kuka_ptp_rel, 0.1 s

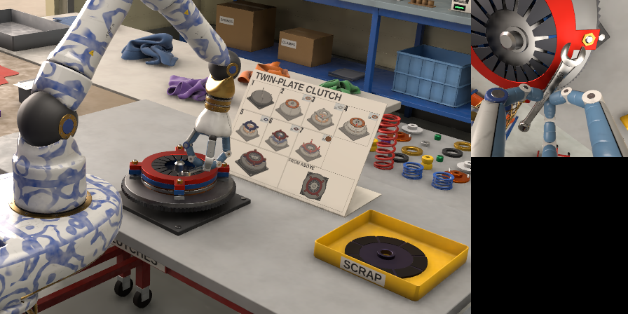R joints -9 35 -18 106 15 51 59, 476 -31 127, -15 4 -99, 23 -97 -7, 8, tips 0 -19 133, 7 5 132, -7 5 132. Torso joints 595. Base. Camera -734 -1134 822, 71 60 -37, 66 -75 6

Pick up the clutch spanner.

GRIP(0.0)
